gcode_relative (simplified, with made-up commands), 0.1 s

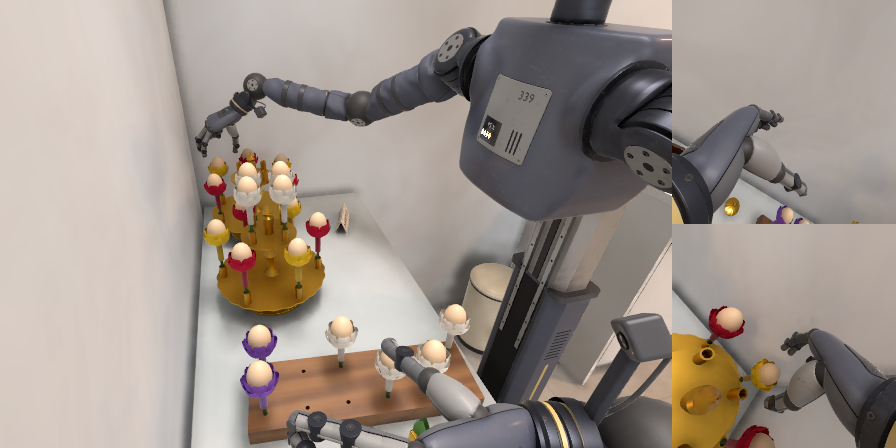R 593 -633 258, 13 -20 -97, 97 23 8, 78, tips 15 0 124, 24 93 125, 7 93 125, -10 40 66, -21 39 59. L 479 323 407, 54 -83 -16, -84 -53 -10, 96, tips 15 12 123, 21 -106 124, 4 -106 125, -13 -107 122, -28 -104 102. Base. Camera 554 507 691, -24 -81 -53, -96 26 3

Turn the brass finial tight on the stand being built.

T1 G91 G1 X-13.3 Y8.4 Z9.4 A1.7 B1.3 C2.4 S77.9
